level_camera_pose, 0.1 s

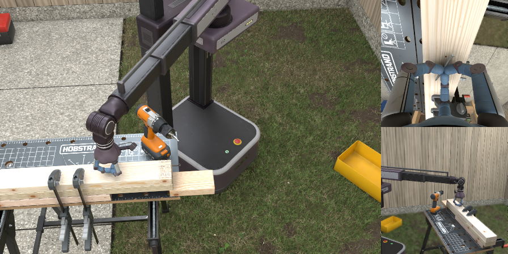R -300 1245 951, 0 100 0, -32 0 -95, 2, tips 0 -10 132, 7 4 132, -7 5 133. Camera 2145, -1 73 68, 100 1 0
R425811488500600500468500405002t500500500i500500500m500500500

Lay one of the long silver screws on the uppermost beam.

R425812488500600500468500405000t500504498i496498497m504497497
